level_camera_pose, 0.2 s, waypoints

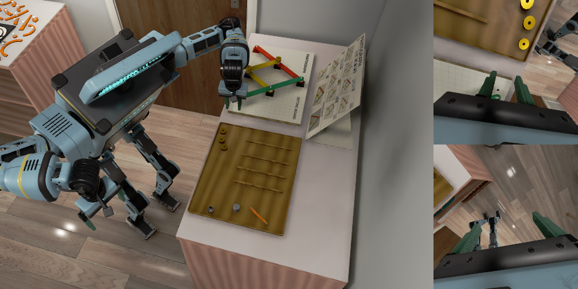R -373 1003 494, 0 100 0, -62 0 -78, 110. L 25 1137 1035, 0 100 0, -98 0 20, 40. Base. Camera 1239, -3 80 59, 100 4 0
R407751373500600500438500422110 L506784509500600500402500520040 B500500500

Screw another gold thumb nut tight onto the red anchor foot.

L503784497500600500400500504040
